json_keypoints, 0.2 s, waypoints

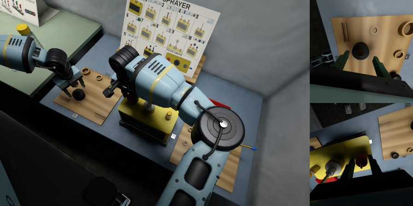R 473 14 202, 0 -1 -100, -2 100 -1, 41. L 427 324 63, -1 0 -100, 98 -19 -1, 71. Base. Camera 222 -203 769, 43 19 -88, 49 -87 6
{"right": {"points": [472.4, 14.6, 322.1, 473.4, -16.3, 202.2, 472.0, 44.3, 201.9]}, "left": {"points": [428.3, 324.6, 183.4, 472.0, 315.6, 63.1, 382.9, 332.9, 63.8]}, "base": [0.0, 0.0, 0.000]}

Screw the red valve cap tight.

{"right": {"points": [473.5, 15.4, 323.1, 487.6, -11.6, 203.1, 458.4, 41.5, 203.0]}, "left": {"points": [428.7, 324.7, 184.6, 472.6, 315.6, 64.4, 383.5, 332.9, 64.8]}, "base": [0.0, 0.1, 0.000]}
